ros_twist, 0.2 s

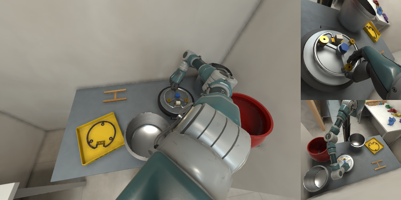R 316 -579 105, 0 0 -100, 0 100 0, 23, tips 15 28 125, 24 66 126, 6 66 126, -10 40 66, -21 39 59. Base. Head -48 56. Camera 101 -59 733, 37 -41 -83, -74 -67 0

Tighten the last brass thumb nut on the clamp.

twist: {linear: {x: -0.003, y: -0.002, z: 0.001}, angular: {x: 0.02, y: -0.01, z: -0.79}}
gripper: {position: 0.005}
thumb: {thumb_x: 0.008, thumb_y: 0.070, thumb_z: -0.024}
index: {index_x: -0.006, index_y: -0.035, index_z: -0.015}
middle: {middle_x: -0.003, middle_y: -0.030, middle_z: -0.017}
ring: {ring_x: 0.000, ring_y: 0.000, ring_z: -0.015}
little: {little_x: 0.002, little_y: 0.004, little_z: -0.009}
cmd_vel: {linear: {x: 0.000, y: 0.000}, angular: {z: 0.00}}
head: {pan: 0.00, tilt: 0.00}
